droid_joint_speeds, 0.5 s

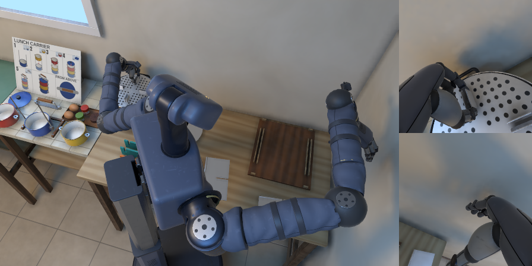R joints 109 18 -94 81 -109 102 -82, 619 -94 479, 0 0 -100, 76 -65 0, 96, tips 15 -12 123, 21 106 124, 4 106 125, -13 107 122, -28 104 102. L joints -45 27 87 87 62 -72 -13, 43 745 206, 7 -9 -99, -57 -82 3, 18, tips 15 -22 124, 16 -66 125, 6 -45 62, -10 -43 56, -22 -42 51. Torso joints 878. Base. Camera -55 -466 1325, 21 56 -80, 94 -33 1

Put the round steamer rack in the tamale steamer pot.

[0.00, 0.00, 0.00, 0.00, 0.00, 0.00, 0.00, 0.00, 0.000, 0.000, 0.000, 0.000, 0.000, 0.000, 0.000, 0.000, 0.000, 0.000, 0.000, 0.000, 0.000, 0.000, 0.000, 0.17, -0.07, -0.19, -0.26, -0.06, 0.27, -0.22, 0.97, 0.000, 0.000, 0.000, 0.000, 0.000, 0.000, 0.000, 0.000, 0.000, 0.000, 0.000, 0.000, 0.000, 0.000, 0.000, 0.000, 0.000, 0.000, 0.000]
